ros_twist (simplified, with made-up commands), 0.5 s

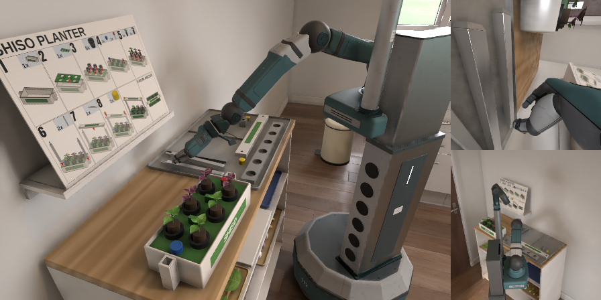R 143 787 908, 59 54 -60, -68 74 -1, 16, tips 15 25 125, 15 69 126, 6 43 74. Base. Camera -721 974 1438, 80 -33 -51, -40 -91 -4

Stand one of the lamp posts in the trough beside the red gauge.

twist: {linear: {x: 0.005, y: 0.002, z: -0.056}, angular: {x: 0.09, y: 0.00, z: 0.00}}
gripper: {position: 0.009}
thumb: {thumb_x: 0.000, thumb_y: 0.010, thumb_z: -0.002}
index: {index_x: 0.000, index_y: -0.009, index_z: -0.002}
middle: {middle_x: 0.000, middle_y: 0.002, middle_z: -0.003}
cmd_vel: {linear: {x: 0.000, y: 0.000}, angular: {z: 0.000}}
